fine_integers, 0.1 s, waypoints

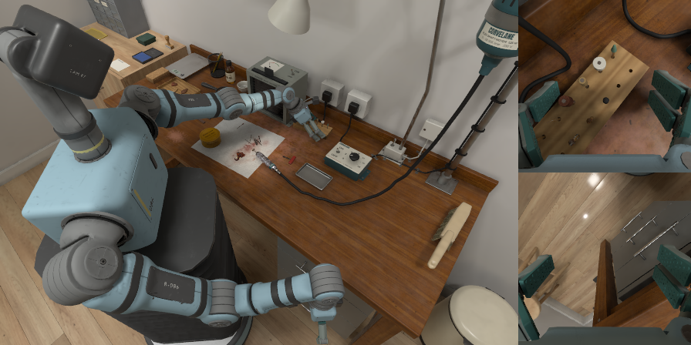R 455 -212 14, 0 0 -100, 0 100 0, 120. L 591 498 21, 62 2 -79, 3 -100 0, 110. Camera 335 -406 846, 0 64 -77, 100 -6 -5
45488,-21169,1421,1,31409,-7,11994,59130,49790,2093,-29632,-477,-10212,11014

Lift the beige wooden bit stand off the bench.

45486,-21167,1405,1,31408,-3,11999,59152,49799,2069,-29584,-351,-10328,10298
